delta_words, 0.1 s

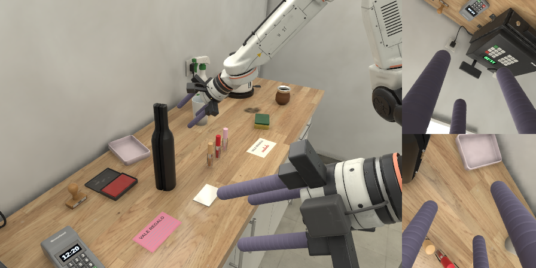R -36 463 888, -62 75 25, -72 -67 21, 72. L 55 287 280, -74 56 37, 4 59 -81, 63. Camera 680, 0 52 86, 100 0 0

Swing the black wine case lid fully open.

R right 2 down 10 near 13 tipright 1 L right 0
